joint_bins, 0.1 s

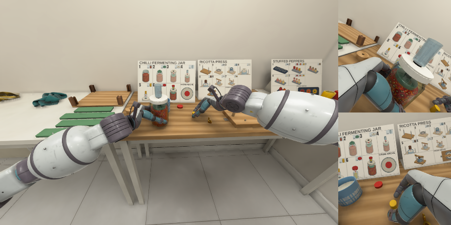R joints 121 42 -86 104 -122 47 -90, 846 12 31, 4 62 -79, 100 -7 0, 21, tips 21 29 153, 22 88 154, 8 54 93. L joints 65 57 -32 134 17 -66 126, 738 201 46, 61 -64 -47, -72 -69 0, 89, tips 21 0 155, 29 -109 155, 6 -110 155. Torso joints 270. Camera 267 22 381, 82 21 -53, 25 -97 0

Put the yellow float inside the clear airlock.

128 128 128 128 128 128 128 36 128 130 128 128 127 128 128 128 128 128 128 128 128 128 128 128 160 128 128 128 128 128 128 128 128 128 128
